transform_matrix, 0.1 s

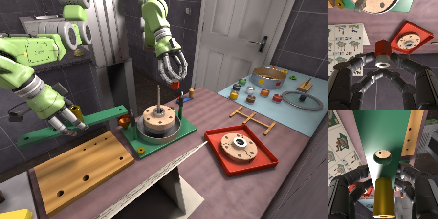R 554 -424 244, 4 39 -92, -99 10 0, 26, tips 18 -22 145, 18 20 145, -18 27 146, -18 -26 146. L 610 -58 309, 58 -4 -81, 7 100 0, 24, tips 18 19 146, 18 -21 146, -18 -5 146, -18 5 145. Base. Camera 1017 -472 590, -61 52 -59, 65 76 1
right matrix: -0.093 -0.995 0.040 0.554 -0.916 0.101 0.389 -0.424 -0.391 -0.001 -0.920 0.244; gripper: 0.026; thumb: 0.018 -0.022 0.145; index: 0.018 0.020 0.145; middle: -0.018 0.027 0.146; ring: -0.018 -0.026 0.146
left matrix: -0.812 0.072 0.579 0.610 0.059 0.997 -0.042 -0.058 -0.580 0.000 -0.814 0.309; gripper: 0.024; thumb: 0.018 0.019 0.146; index: 0.018 -0.021 0.146; middle: -0.018 -0.005 0.146; ring: -0.018 0.005 0.145
base: 0.000 0.000 0.000

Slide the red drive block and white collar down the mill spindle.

right matrix: -0.094 -0.995 0.038 0.558 -0.914 0.101 0.393 -0.425 -0.394 0.003 -0.919 0.245; gripper: 0.011; thumb: 0.018 -0.010 0.141; index: 0.019 0.003 0.139; middle: -0.017 -0.004 0.133; ring: -0.017 0.005 0.132
left matrix: -0.813 0.072 0.578 0.614 0.059 0.997 -0.043 -0.059 -0.579 -0.001 -0.815 0.307; gripper: 0.010; thumb: 0.018 0.002 0.140; index: 0.018 0.002 0.137; middle: -0.018 0.017 0.134; ring: -0.018 -0.015 0.134
base: -0.035 0.011 0.001
